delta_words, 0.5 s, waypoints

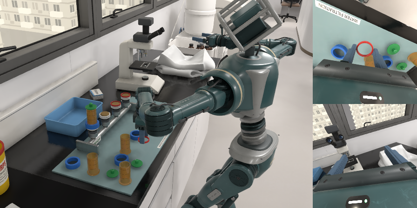R 273 467 1845, -81 1 58, 58 -1 81, 110. L -33 737 1132, 1 100 1, -22 2 -98, 49. Base. Camera 1662, 1 45 89, 100 -3 0

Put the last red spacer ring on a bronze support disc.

R right 0 L left 142 up 93 away 95 tipaway 0 close 2
